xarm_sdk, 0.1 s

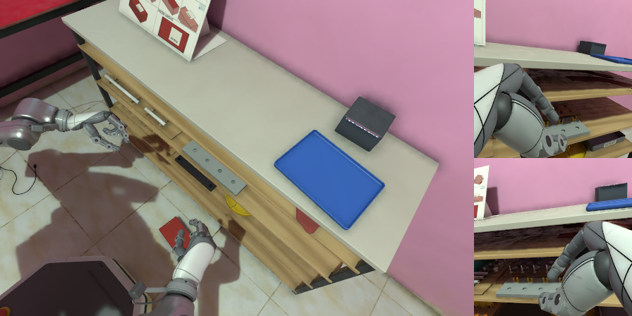R 485 -173 705, 34 71 -62, 93 -15 33, 9, tips 16 32 134, 17 68 135, 7 47 81, -11 44 72. L 528 163 705, 14 -77 -62, -94 10 -33, 10, tips 15 -32 134, 17 -68 135, 6 -48 80, -11 -44 71. Base. Camera 381 -359 1372, 45 30 -84, 66 -75 9
right.set_servo_cartesian([485.2, -172.6, 704.9, 152.0, -45.0, 101.5])
right.set_gripper_position(75)
right.move_thumb(15.5, 32.2, 133.9)
right.move_index(16.7, 68.0, 135.1)
right.move_middle(6.8, 47.1, 80.6)
right.move_ring(-10.8, 43.6, 71.7)
left.set_servo_cartesian([528.3, 163.1, 705.1, -152.3, -45.3, -116.3])
left.set_gripper_position(79)
left.move_thumb(15.5, -31.9, 134.2)
left.move_index(16.7, -67.9, 135.3)
left.move_middle(6.3, -47.5, 80.0)
left.move_ring(-10.8, -43.7, 71.3)
base.move(0.0, 0.0, 0.0)

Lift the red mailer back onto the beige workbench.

right.set_servo_cartesian([485.2, -171.9, 681.2, 152.0, -45.0, 101.6])
right.set_gripper_position(77)
right.move_thumb(15.7, 32.1, 133.9)
right.move_index(16.5, 68.6, 135.2)
right.move_middle(6.7, 47.0, 80.7)
right.move_ring(-10.8, 42.9, 71.3)
left.set_servo_cartesian([529.0, 163.2, 681.3, -152.2, -45.3, -116.3])
left.set_gripper_position(78)
left.move_thumb(15.2, -32.3, 134.1)
left.move_index(16.0, -68.2, 135.4)
left.move_middle(6.2, -47.5, 79.9)
left.move_ring(-10.8, -43.8, 71.3)
